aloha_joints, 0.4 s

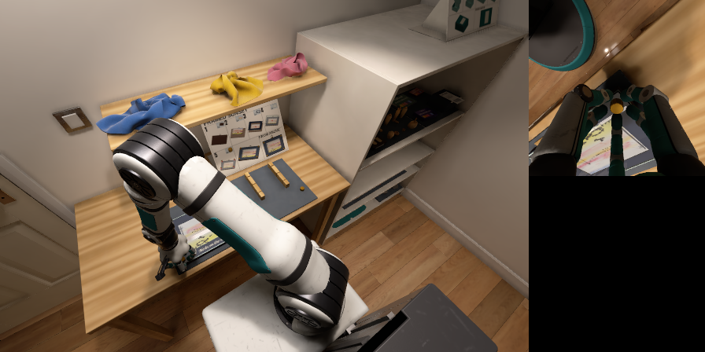R joints -33 44 116 0 20 37, 439 244 43, 0 0 -100, 100 -7 0, 30, tips 0 -23 147, 21 -7 146, 13 19 146, -13 18 146, -22 -7 147. Torso joints 769. Base. Head -32 50. Camera 8 148 910, 54 -34 -77, -53 -85 0
[-0.572, 0.770, 2.024, -0.008, 0.343, 0.648, 0.19, 0.000, -0.023, 0.147, 0.021, -0.007, 0.146, 0.013, 0.019, 0.146, -0.013, 0.018, 0.146, -0.022, -0.007, 0.147, 0.769, 0.000, 0.000, 0.000, -0.559, 0.874]

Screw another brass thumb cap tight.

[-0.568, 0.771, 2.020, 0.006, 0.352, -0.213, 0.19, 0.000, -0.024, 0.146, 0.021, -0.007, 0.146, 0.014, 0.019, 0.146, -0.013, 0.018, 0.146, -0.022, -0.008, 0.147, 0.769, 0.000, 0.000, 0.000, -0.557, 0.875]
